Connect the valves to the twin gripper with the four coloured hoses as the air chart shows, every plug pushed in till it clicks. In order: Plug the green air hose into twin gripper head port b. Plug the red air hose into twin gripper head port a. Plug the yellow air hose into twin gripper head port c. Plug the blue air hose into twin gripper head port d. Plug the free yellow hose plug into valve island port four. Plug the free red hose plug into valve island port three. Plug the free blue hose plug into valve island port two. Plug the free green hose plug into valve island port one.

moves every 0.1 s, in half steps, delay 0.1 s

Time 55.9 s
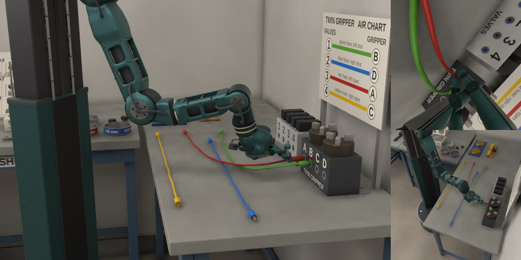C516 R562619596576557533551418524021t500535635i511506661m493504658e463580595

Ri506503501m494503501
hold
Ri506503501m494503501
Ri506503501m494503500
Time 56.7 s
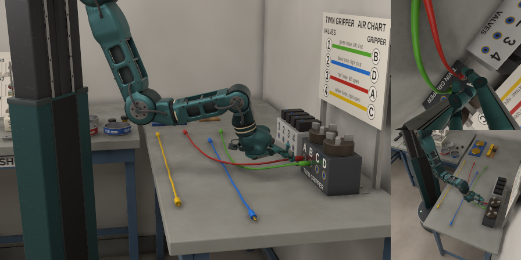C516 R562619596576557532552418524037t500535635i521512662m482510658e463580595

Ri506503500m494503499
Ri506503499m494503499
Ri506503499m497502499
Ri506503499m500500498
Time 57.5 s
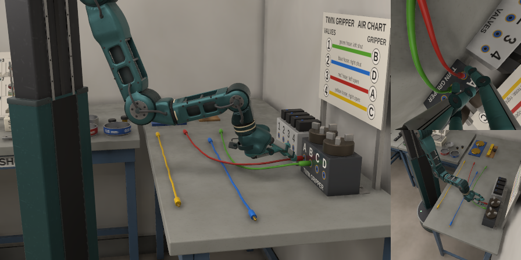C516 R562618596577557529553418521041t500535635i523513662m480512662e463580595

R499484509499526504500i495497500
R499490509501526504500i496498500
R500496506501522504500
R499498502501514502500
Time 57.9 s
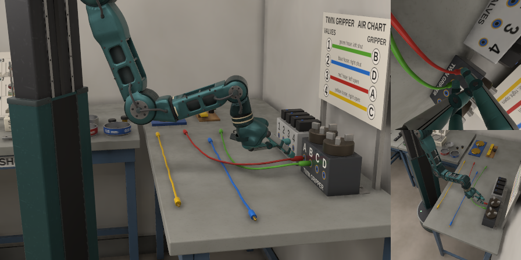C516 R562615597579560515559420511032t500535635i517510662m484509662e462580597

hold
R500504500
R500508500
R500512500
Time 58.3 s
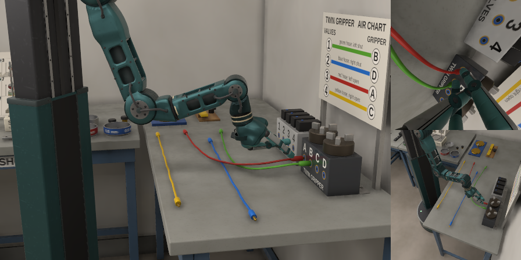C516 R562616597579560511559420508031t500535635i516509662m485509662e462580598

R500516500
R500516500
R500512500
R500506500
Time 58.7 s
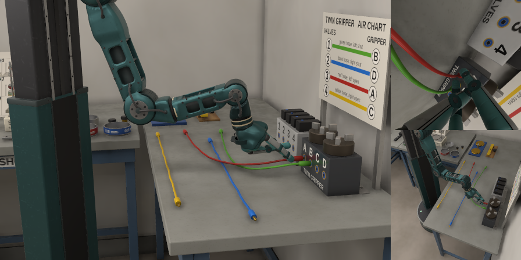C516 R562619597579560512559420509031t500535635i516509662m485509662e462580598

hold
hold
Ri506503501m494503501
Rm498501500
Ri497498499m506496498
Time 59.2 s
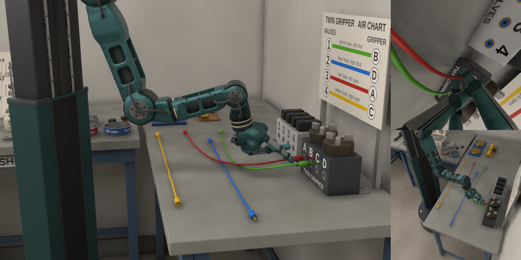C516 R562619597579560512559420509035t500535635i518511663m482510662e461580598

Ri490494497m512493496
Rm511494496
Ri492496497m508496497
Ri494497497m506497497
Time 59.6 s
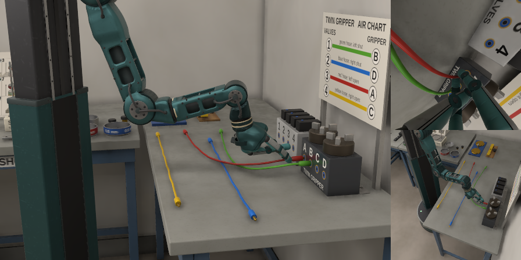C516 R562619597579560512559420509022t500535635i512507660m491505659e461580598

hold
Ri493496497
Ri491495496m507496496
hold
Rm508496496
R500500500i491495496m509495495
R513498502
R528496504
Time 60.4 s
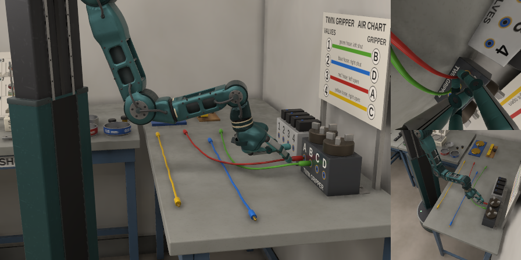C516 R562619597579560512559420509021t500535635i511506660m492505658e462580598

R537492505i489494495m509495495
R546488507499500498500i487492494m513492493
R550490508
R549494508
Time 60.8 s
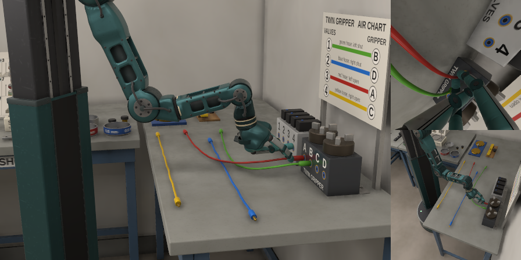C516 R565619597578561511561421509020t500535635i510506659m493504657e466579598

R551490510i492495496m509495495
R554490511
hold
R552490511
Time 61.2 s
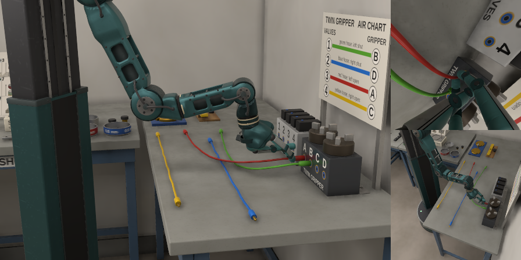C516 R565619597577563511563422508021t500535635i510506659m493504657e468578598

R545490511
R536492510
R516496505
R499500502
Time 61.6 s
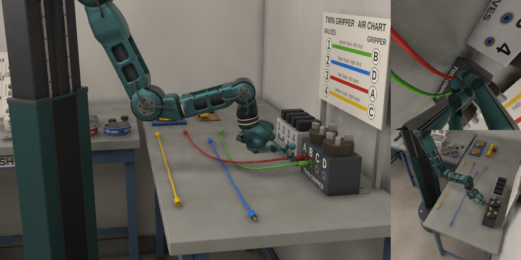C516 R565619597577563511562422508021t500535635i510506658m492504657e468578598

R485502500
R479502498
R482500497
R486502496
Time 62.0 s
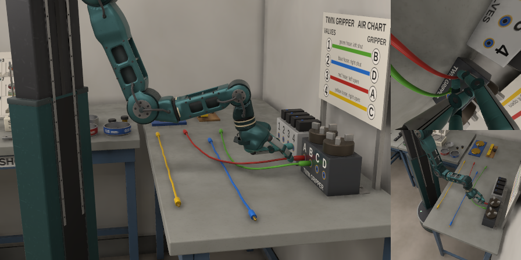C516 R564619598579560512559420509021t500535635i511506659m492505657e463580598

hold
hold
Ri506503500m494503500
hold
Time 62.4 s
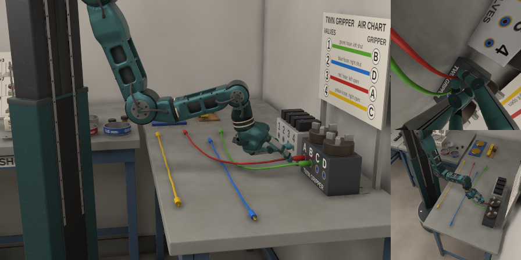C516 R563619597579560512559420509022t500535635i511506659m492505657e462580598

Ri506503500m494503500
R498498501i506503500m494503500
Ri506503500m494503500
Ri506503500m494503500
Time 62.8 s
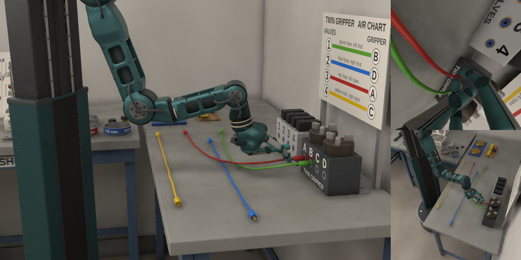C516 R561619597579560512560420509031t500535635i517510659m486508657e462580598

Ri506503499m494503499
R501498502i506503499m494503499
Ri504502499m497502499
Ri500500498m500500498
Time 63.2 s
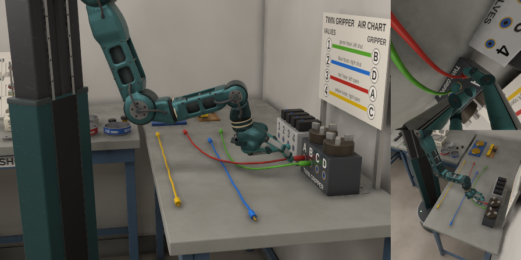C516 R562619597579560511560420509041t500535635i524514658m480512656e462580598

R500500500i498499498m502499498
Ri497498498m503499497
Ri494496503m503498504
R498496499500506500500i492496506m504498508
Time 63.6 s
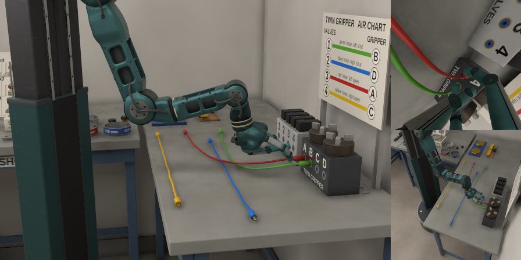C516 R562619597579560512560420509040t500535635i523513656m481511653e462580598

R494490500500514500500
R483482499500524500500
R472474496500534500500m505497500
R453472489500540500500m502499500
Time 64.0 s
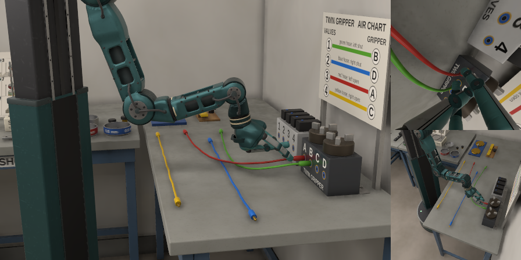C516 R560617597580560504560420503033t500535635i517510662m483510662e460581599

R439474479500540500500
R428482470500540500500
R427490466500540500500
R427494466500540500500
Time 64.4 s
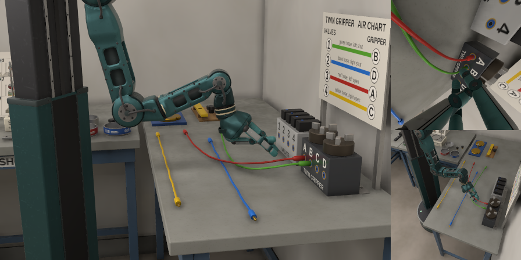C516 R548612592578560481559420486031t500535635i516509662m485509662e451583601

R427498466500540500500
R426500464500542500500
R426500464500542500500
R428502463500540500500
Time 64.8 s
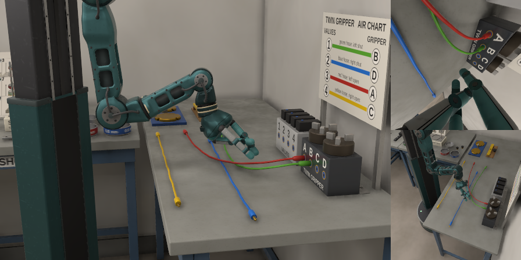C516 R533611585569560460552420469030t500535635i516509662m485509662e440584601

R430504463500540500500
R430504463498540501500
R430504463498540501500
R430506463500540500500
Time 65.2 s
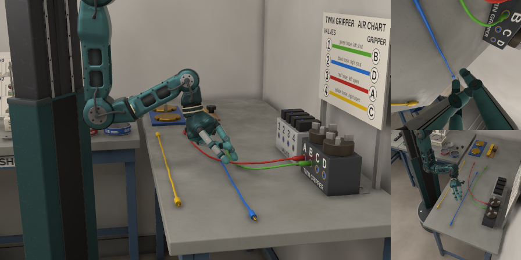C516 R517612576555560442541420456030t500535635i516509662m485509662e430584601

R431508460500540500500
R431510460500542500500
R431510460500542500500
R436512461500540500500
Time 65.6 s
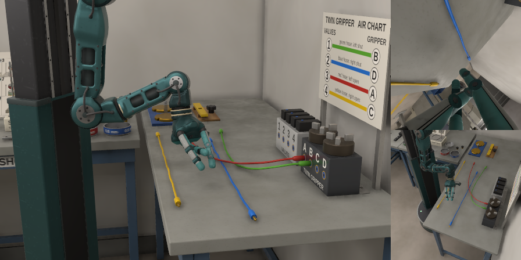C516 R502613568536560429527420446030t500535635i516509662m485509662e423583601

R441514464500540500500
R451516471498538501500
R466514479498534501500
R481508487500524500500
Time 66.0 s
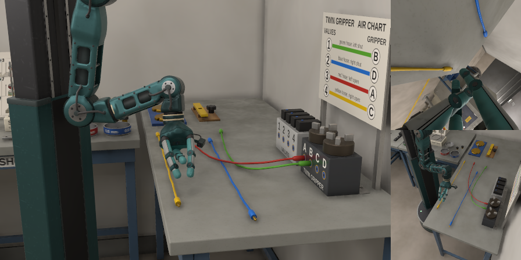C516 R489616561514560421510420441030t500535635i516509662m485509662e419583603

R489504491500516500500
hold
hold
hold
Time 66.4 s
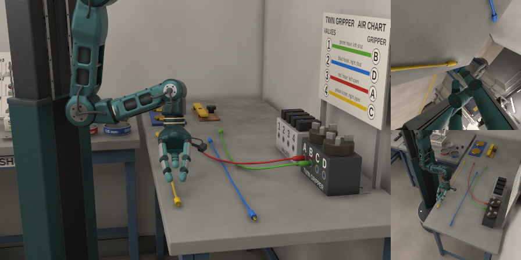C516 R486617558504560420503420440030t500535635i516509662m485509662e420583603

R500510500
R501520502502502501500
R501526502
R500528500
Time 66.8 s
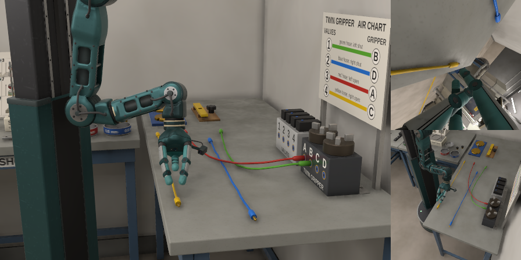C516 R486620559503561420502420440030t500535635i516509662m485509662e420583603

R500532500
R500534500
R501530502
R500522500
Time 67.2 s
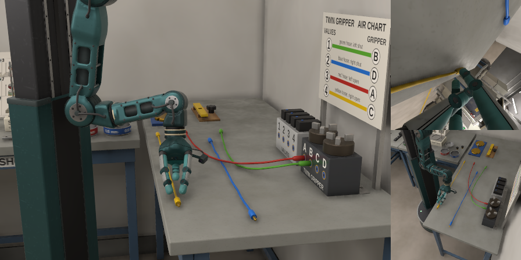C516 R486627559503561420503420440030t500535635i516509662m485509662e420583603

R500516500
R500512500500500500500
hold
R500502500
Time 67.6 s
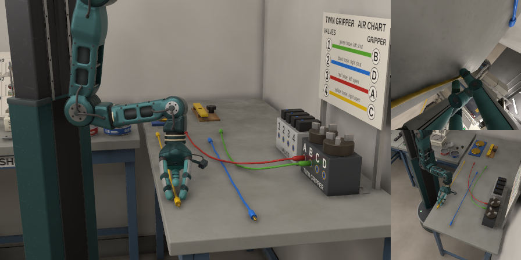C516 R486630559503560420503420440030t500535635i516509662m485509662e419583603

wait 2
Ri506503501m494503501
Ri502501500m499501500
Ri494496498m508496497
Ri488493496m512493496
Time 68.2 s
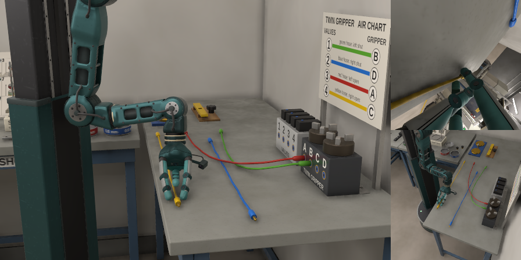C516 R486630559503561420503420440035t500535635i518511662m482510662e419583603

Ri489494496m511493496
Ri492495496m512493495
Ri490494495m514492494
Ri488493495
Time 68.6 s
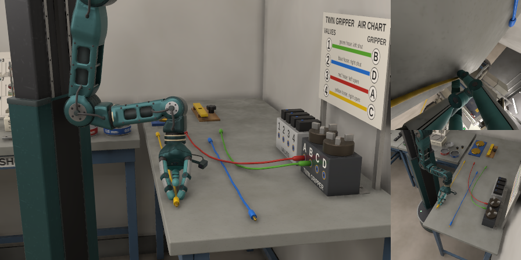C516 R486630559503560420502420440022t500535635i510506660m490506659e419583603

Ri490494495
Ri492495496
Ri493496496
Ri492495496
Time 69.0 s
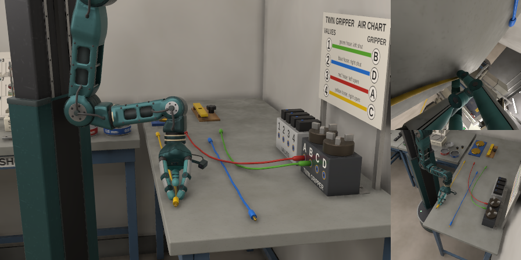C516 R486630559503560420503420440021t500535635i510506659m491505659e419583603

Ri491495496
Ri490494495m512493494
hold
hold
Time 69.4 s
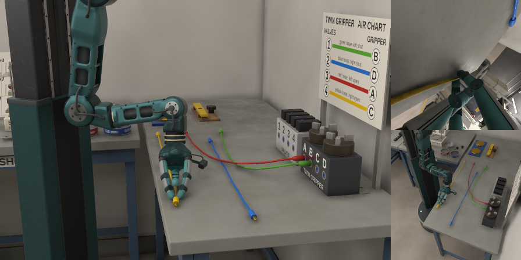C516 R486630559503560420503420440021t500535635i510506659m491505659e419583603

hold
hold
hold
R501500502500498500500
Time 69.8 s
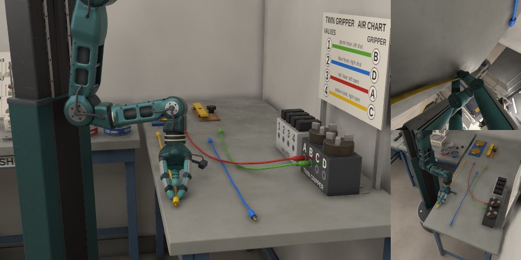C516 R486630559503560420503420440021t500535635i510506659m491505659e419583603

R501496502500496500500
R500488500500490500500
R502482499502486499500m512493494
R504476501502484499500
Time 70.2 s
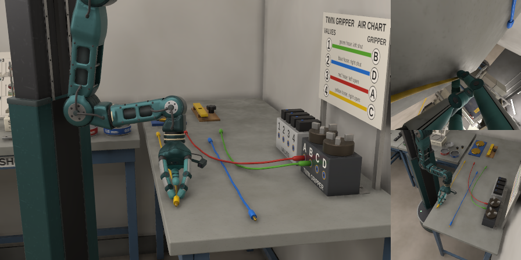C516 R486629559505560420505420440021t500535635i510506659m492505659e418582603

R509472503500484500500
R516470505498482501500
R527470506498482499500
R536470508500482500500
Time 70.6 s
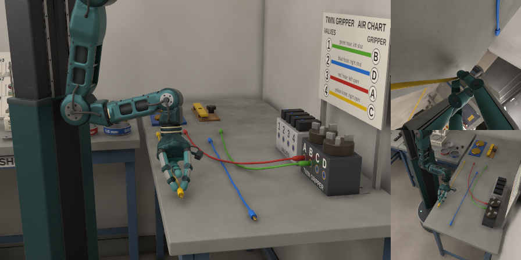C516 R488623559515561422512420441021t500535635i510506659m492505659e417582603

R541472511500480500500
R543476512500478500500
R547478511500478500500
R547482511500478500500
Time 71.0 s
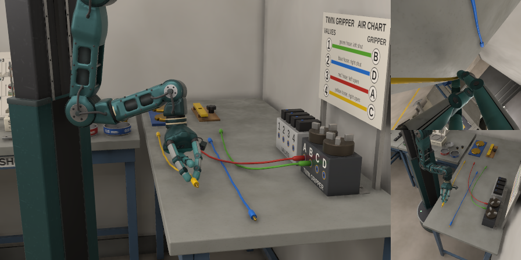C516 R496618562526560425520420443021t500535635i510506659m492505659e421583602

R550486512500476500500
R548490513500476500500
R549490510500474500500
R549492510500474500500
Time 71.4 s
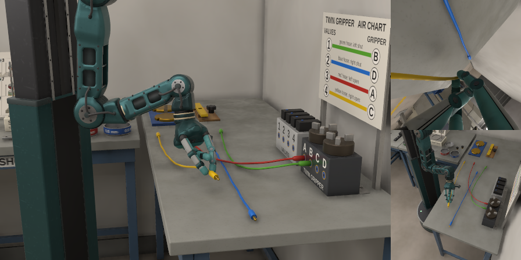C516 R507614564538560430529420447021t500535635i510506659m492505659e427584602

R549494510500472500500
R549496510500472500500
R549498510502472499500
R551500510502470499500
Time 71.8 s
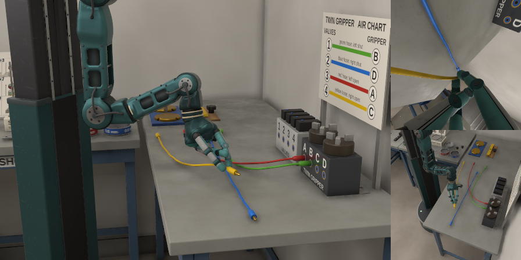C516 R517613566551560439539420454021t500535635i510506659m492505659e432584601

R550500508499470498500
R550502508499468498500
R549504508500468500500
R550504508500468500500
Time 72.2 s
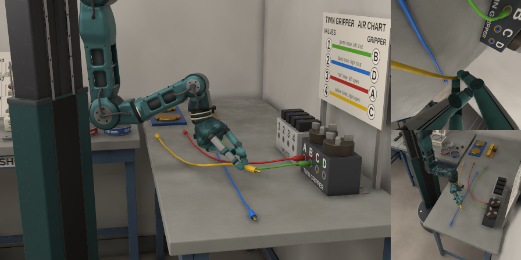C516 R528613568564560452548420463021t500535635i510506659m492505659e438584600

R550506508500468500500
R552506505500466500500
R550508506500464500500
R549510504500464500500
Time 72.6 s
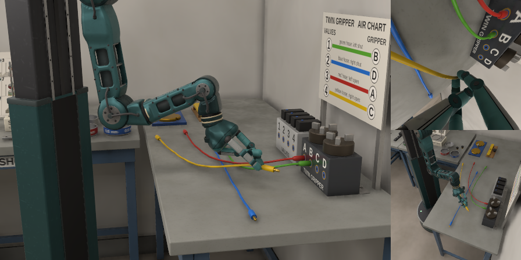C516 R539615570573560468555420476021t500535635i510506659m492505659e445584599

R545510505500464500500
R542510502500462500500
R535510500500462500500
R533510498500460500500
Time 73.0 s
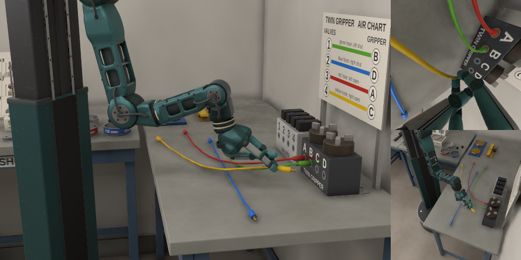C516 R549617572579560488560420491021t500535635i510506659m492505659e453582596

R528508496500460500500
R524506495500462500500
R518506497500466500500
R511504496500474500500
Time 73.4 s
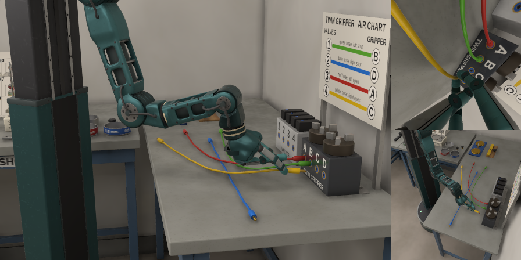C516 R555619572579560511560420508021t500535635i510506659m492505659e460580591

R508502498500484500500
hold
hold
hold
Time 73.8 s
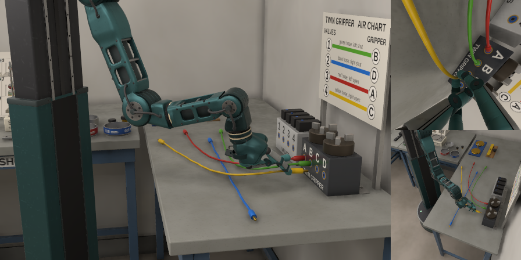C516 R557619571577560521558420516021t500535635i510506659m492505659e463579589

hold
hold
hold
R506500500501496498500
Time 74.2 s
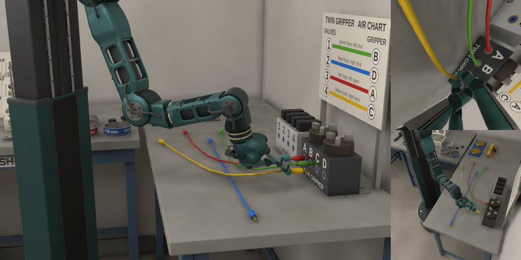C516 R557619571577560521558420516021t500535635i510506659m492505659e463579589

R513500500501494496500
R517500501500494494500
R517500501501494496500
R518500503501496496500
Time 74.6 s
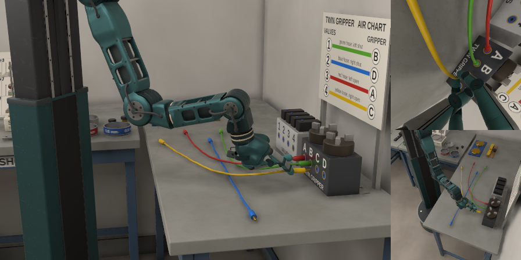C516 R559619572578558524555419517021t500535635i510506659m492505659e464578588

R517500501
R516500504
R515500502
R515500502
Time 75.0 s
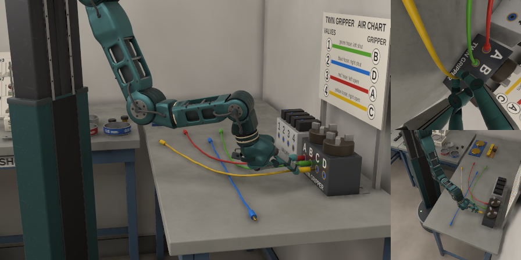C516 R563619572579556525554417518021t500535635i510506659m492505659e466577587

R515498502
R516498504
R520496502
R518498503m512493494
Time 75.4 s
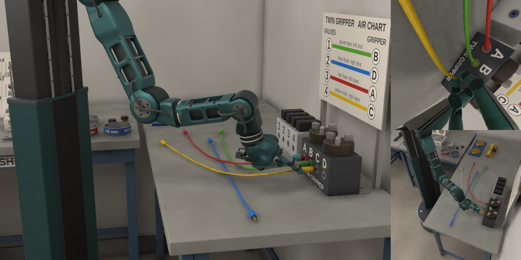C516 R565619573578557525554418518020t500535635i510506659m493504658e469576587

Ri489494495
hold
hold
R518496505
